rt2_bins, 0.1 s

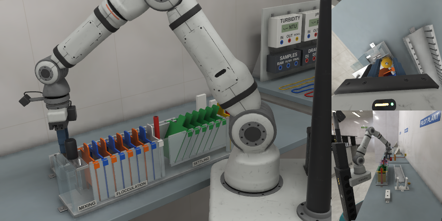R 583 -24 964, 0 0 -100, 26 -97 0, 37. Base. Camera 138 931 1422, 14 -93 -35, -99 -13 -7

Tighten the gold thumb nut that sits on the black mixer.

0 128 128 128 128 128 128 157 128 128 128
